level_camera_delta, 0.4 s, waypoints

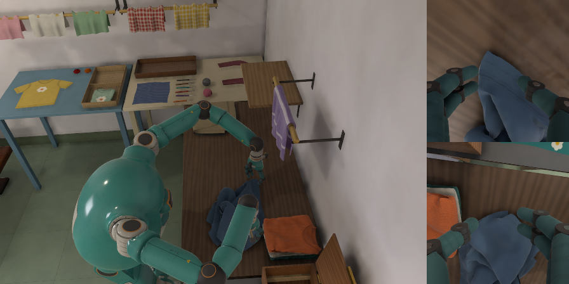R 76 1241 783, 0 100 0, -97 0 -23, 50, tips 0 -34 146, 12 33 147, -12 33 147. L 147 1346 1210, 0 100 0, 59 0 -80, 50, tips 0 34 145, 12 -33 147, -12 -33 147. Base. Camera 2170, -3 67 74, 100 5 0

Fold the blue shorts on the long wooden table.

R500500500500500500501t500500500i500500500m500501500 L499510493502555500501t500500500i500500500m500500500 B500500500
